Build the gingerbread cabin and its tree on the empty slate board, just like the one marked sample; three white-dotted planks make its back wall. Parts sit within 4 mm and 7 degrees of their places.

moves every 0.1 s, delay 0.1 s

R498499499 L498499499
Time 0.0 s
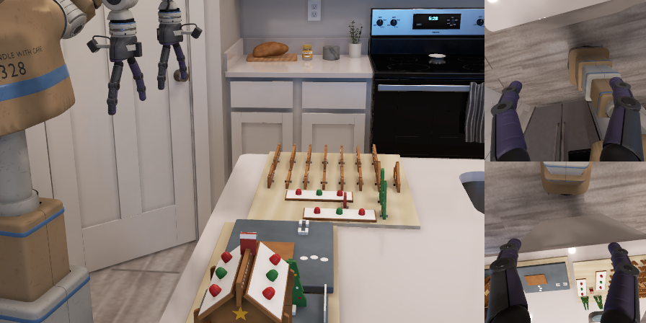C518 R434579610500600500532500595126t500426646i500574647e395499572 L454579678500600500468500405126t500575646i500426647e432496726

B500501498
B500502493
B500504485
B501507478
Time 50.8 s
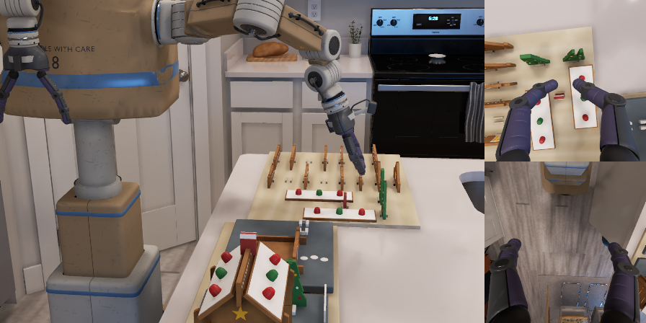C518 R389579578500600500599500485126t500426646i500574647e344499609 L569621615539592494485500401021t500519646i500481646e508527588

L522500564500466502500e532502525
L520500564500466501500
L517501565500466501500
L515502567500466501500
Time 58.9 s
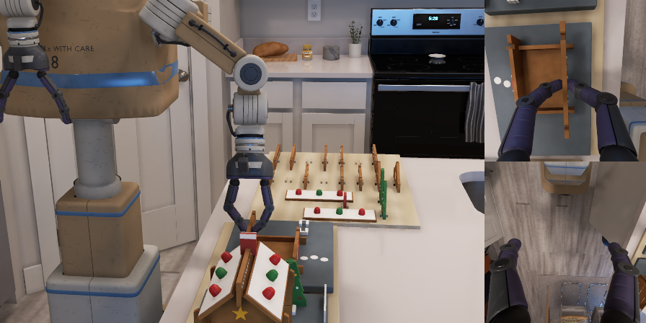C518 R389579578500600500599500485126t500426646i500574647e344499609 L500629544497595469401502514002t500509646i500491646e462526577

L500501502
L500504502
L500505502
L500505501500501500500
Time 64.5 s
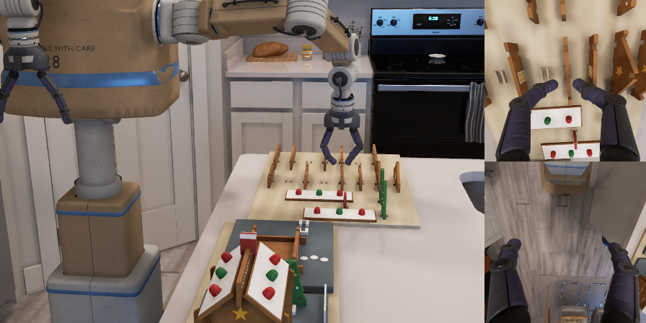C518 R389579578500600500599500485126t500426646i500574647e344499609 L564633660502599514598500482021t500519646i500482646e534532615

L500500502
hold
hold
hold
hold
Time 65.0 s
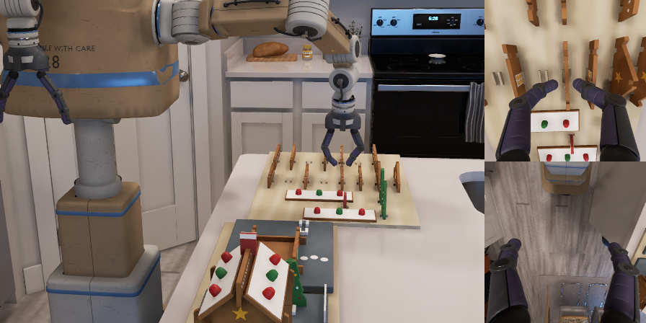C518 R389579578500600500599500485126t500426646i500574647e344499609 L565634661502599514599500484021t500519646i500482646e535532617

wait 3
L500502500499499500500
L500506499
L500510500
L500511501
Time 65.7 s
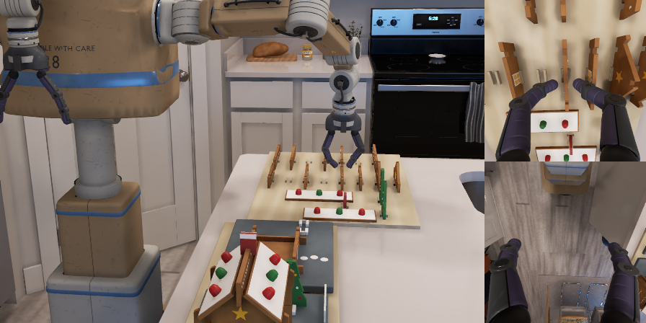C518 R389579578500600500599500485126t500426646i500574647e344499609 L565635660502599513599500485021t500519646i500482646e535533618

L500510501
L499507501
L498503502
hold
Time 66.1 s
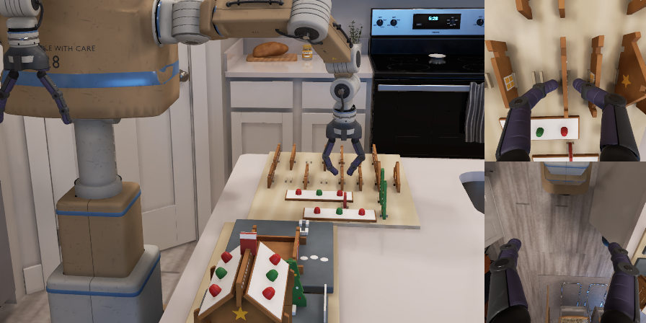C518 R389579578500600500599500485126t500426646i500574647e344499609 L565640660502599513599500485021t500519646i500482646e536534620

hold
hold
Lt500496500i500504500
hold
Lt500496500i500504500
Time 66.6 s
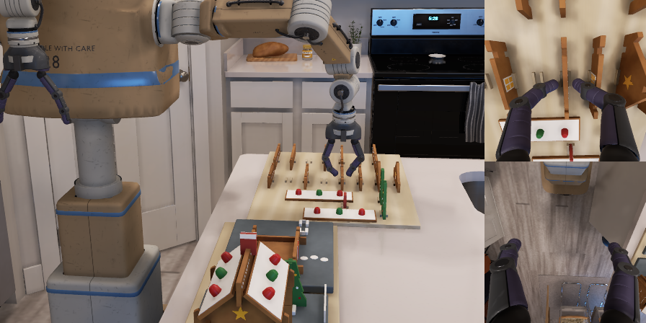C518 R389579578500600500599500485126t500426646i500574647e344499609 L565641661502599514599500485018t500517646i500483646e536535620

Lt500496500i500504500
Lt500496500i500504500
Lt500496500i500504500
Lt500496500i500504500
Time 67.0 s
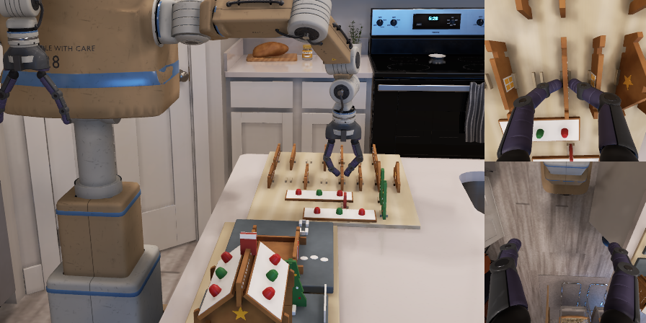C518 R389579578500600500599500485126t500426646i500574647e344499609 L565641660502599514599500485008t500512646i500488646e536535620

Lt500496500i500504500
Lt500501500i500501500
Lt500498498i500506497
Lt500494497i500511495
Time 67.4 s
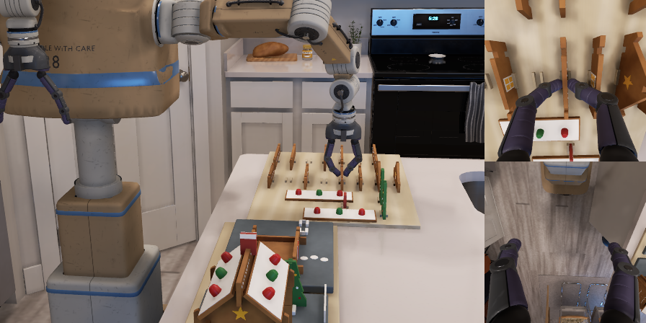C518 R389579578500600500599500485126t500426646i500574647e344499609 L565641660502599514599500485005t500511646i500489647e536534620

Lt500491497i500512495
L499494501t500492497i500510495
L499487501i500511495
L499482501
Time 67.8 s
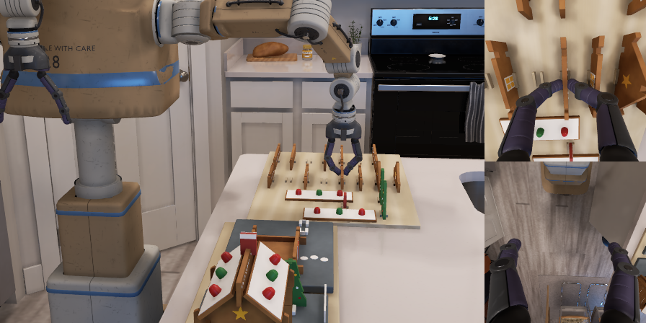C518 R389579578500600500599500485126t500426646i500574647e344499609 L565639660502599514599500485002t500510645i500491646e536534619

L499480501
L499484501
hold
hold
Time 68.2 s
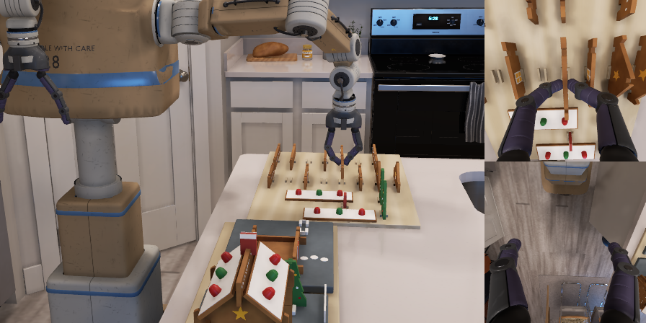C518 R389579578500600500599500485126t500426646i500574647e344499609 L565633660502599514599500485002t500510645i500491646e534532617

hold
hold
L496493496500503500500
L492488490500506500500
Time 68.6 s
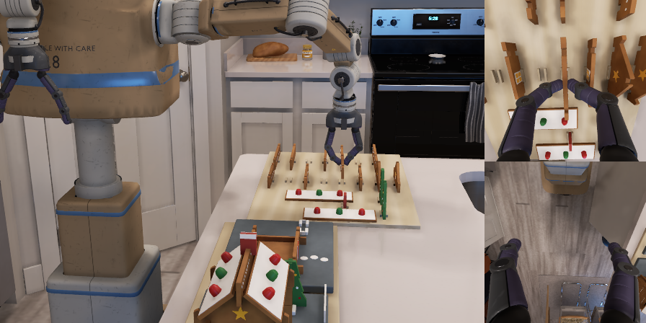C518 R389579578500600500599500485126t500426646i500574647e344499609 L565633660502599514599500484002t500510645i500491646e534532617

L486487479500510500500
L480488467500515500500
L474489456500519500500
L469490448500524501500
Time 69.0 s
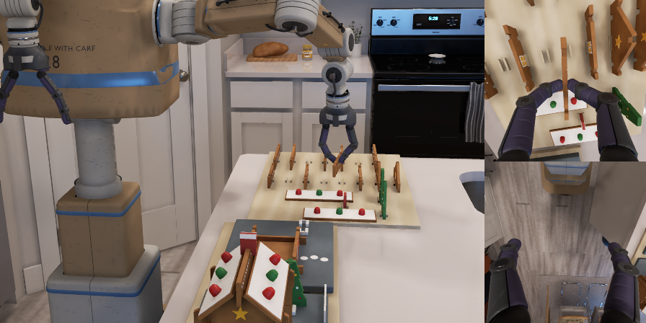C518 R389579578500600500599500485126t500426646i500574647e344499609 L559628648505599513594499466002t500510645i500491646e528528606

L466492444501526501500
L466494443501526501500
L466495443500526501500
L466495443500526500500
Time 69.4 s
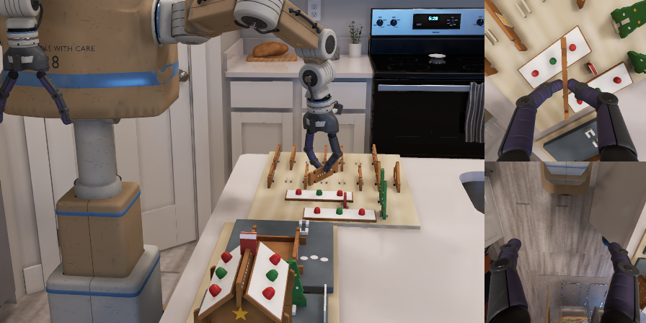C518 R389579577500600500599500485126t500426646i500574647e344499609 L546625622509599511574501432002t500510645i500491646e507524588

L466496442500527500500
L465496441500527501500
L466497441500527501500e451496493
L466497442500527500500e456499497
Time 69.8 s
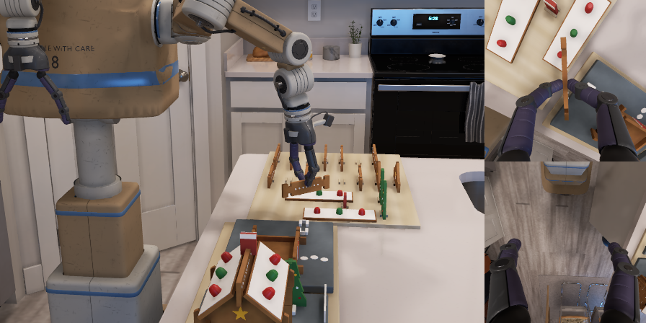C518 R389579578500600500599500485126t500426646i500574647e344499609 L532624594513599507540502408002t500510645i500491646e483522578

L467498443499526500500e462500499
L469498446499524500500e472501501
L473499454500521500500
L478499464500517500500
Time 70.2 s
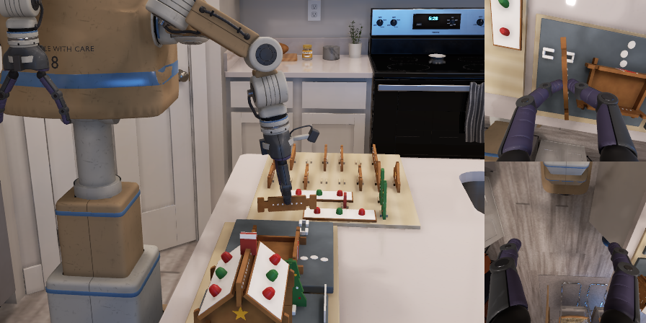C518 R389579578500600500599500485126t500426646i500574647e345499609 L519624569515599502503502400002t500510645i500491646e466522577

L484499474499513500500
L489499484499508500500
L494499493499504500500
hold
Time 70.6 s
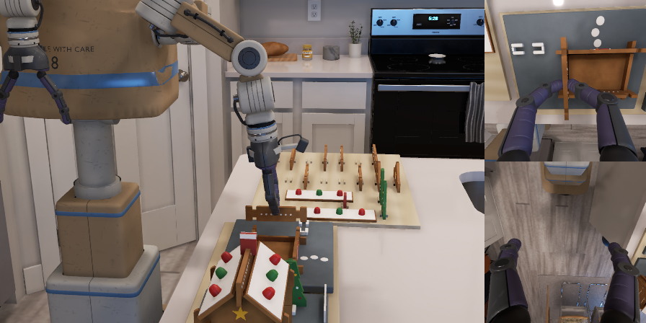C518 R389579578500600500599500485126t500426646i500574647e345499609 L513624558515599500486502401002t500510645i500491646e461523577

hold
hold
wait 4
L500501503
L500504504
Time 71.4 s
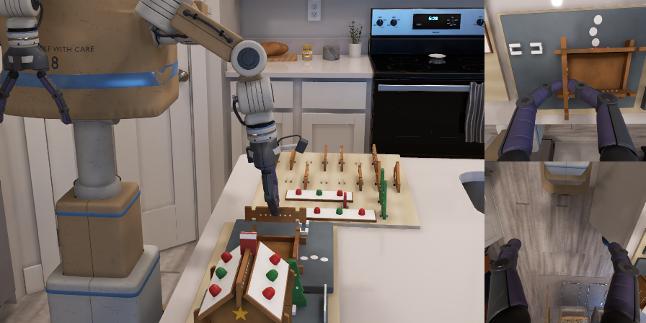C518 R389579578500600500599500485126t500426646i500574647e345499609 L513624558515599499485502401002t500510645i500491646e460523577

L499505503
L499505502
L499504502
L499504501
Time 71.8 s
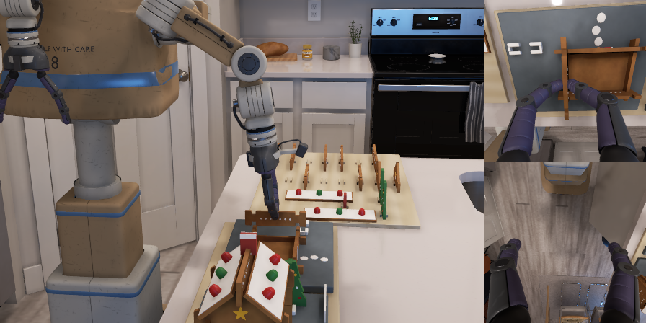C518 R389579578500600500599500485126t500426646i500574647e345499609 L513627558515599499485502401002t500510645i500491646e461525577

L499504501
L500504502
L500504502
L499504501
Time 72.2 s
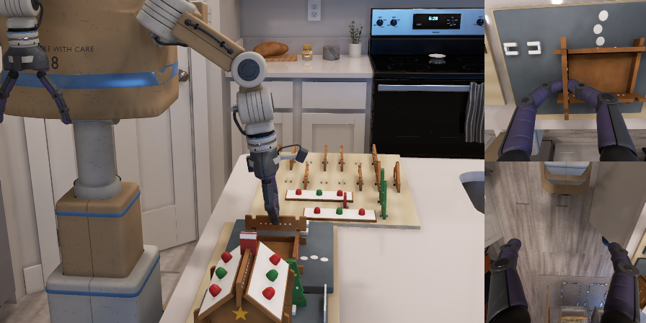C518 R389579578500600500599500485126t500426646i500574647e345499609 L514630558515599499485502401002t500510645i500491646e461527577

L498505501
L499504502
L499502502
hold
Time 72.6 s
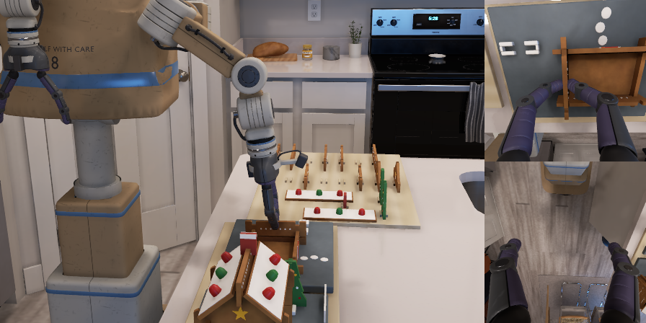C518 R389579578500600500599500485126t500426646i500574647e344499609 L513632558515599499485502401002t500510645i500491646e461529576

hold
Lt500494497i500508497
Lt500498499i500503499
Lt500501500i500499500
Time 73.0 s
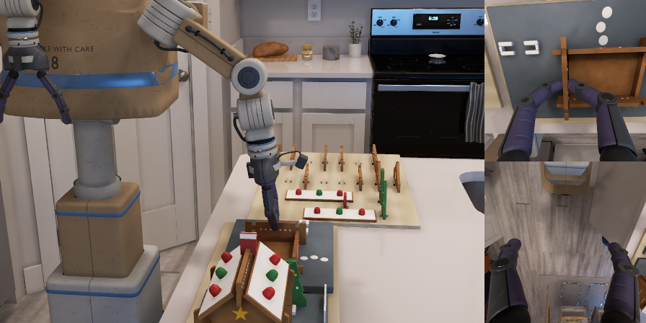C518 R389579578500600500599500485126t500426646i500574647e344499609 L513633558515599499485502401003t500510645i500490646e461530576

Lt500503500i500497500
Lt500505500i500495500
Lt500508500i500492500
Li500494500
hold
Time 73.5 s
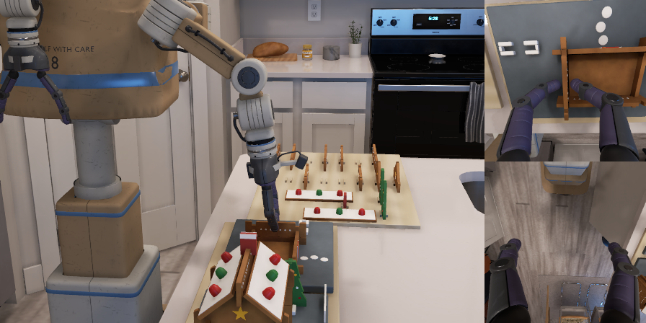C518 R389579578500600500599500485126t500426646i500574647e345499609 L513633558515599499485502401017t500517645i500484646e461530576

L499496501
L500489502t500500501
L501483504500499500500
L504483512500495500500
